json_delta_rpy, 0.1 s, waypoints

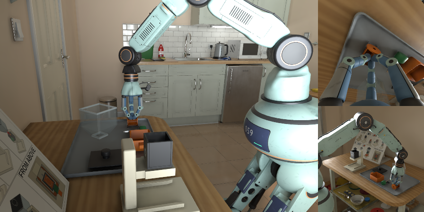R 503 -220 49, 0 10 -99, 2 99 10, 0, tips 0 -9 146, 5 5 146, -6 5 146. Base. Camera 598 689 361, -22 -93 -28, -97 22 1

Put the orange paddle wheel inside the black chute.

{"arm": {"position": {"x": 0.0, "y": -0.5, "z": 0.2}, "rotation": {"roll": -0.1, "pitch": 0.0, "yaw": -0.5}, "grip": 0.01, "thumb": {"thumb_x": 0.0, "thumb_y": 12.7, "thumb_z": -6.8}, "index": {"index_x": -13.7, "index_y": -9.5, "index_z": -10.1}, "middle": {"middle_x": 13.5, "middle_y": -8.5, "middle_z": -9.3}}, "base": {"forward": -0.8, "left": 0.5, "turn_left": 0.0}}
